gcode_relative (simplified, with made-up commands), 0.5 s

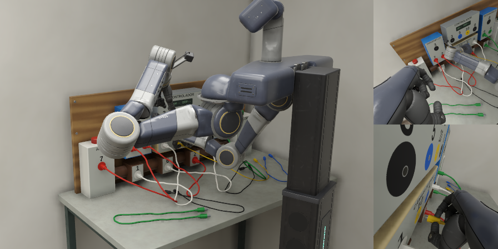R 579 -315 148, 33 -38 -87, -34 -90 26, 1, tips 17 35 106, 19 57 108, 6 46 62, -10 44 56, -22 43 50. L 341 108 429, -11 -32 -94, -91 41 -3, 13, tips 17 -27 106, 17 -67 108, 6 -43 74, -10 -40 66, -21 -39 60. Base. Camera -526 1261 769, 55 -80 -26, -82 -57 1

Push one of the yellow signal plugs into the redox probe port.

T1 G91 G1 X9.1 Y-2.7 Z0.4 A-0.6 B0.0 C-1.5 S0.0
T2 G91 G1 X0.0 Y0.0 Z0.0 A0.0 B0.0 C0.0 S12.9
